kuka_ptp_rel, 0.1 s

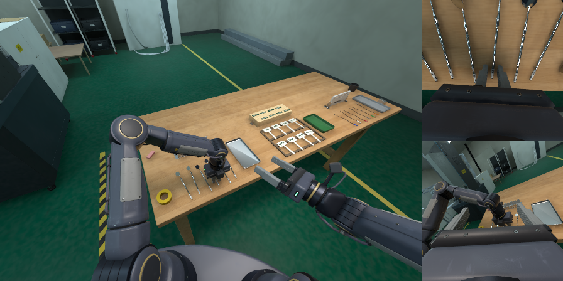R joints 15 -3 -3 142 92 61 55, 374 -115 296, 60 80 -7, 72 -57 -40, 110. L joints 8 58 39 97 116 -61 96, 466 54 15, 0 0 -100, 52 -85 0, 21. Torso joints 536. Camera 53 13 702, 70 11 -71, 16 -99 0

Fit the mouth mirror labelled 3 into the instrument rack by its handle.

L: PTP_REL {A1 0.02, A2 0.00, A3 -0.04, A4 0.12, A5 -0.07, A6 0.09, A7 0.08}
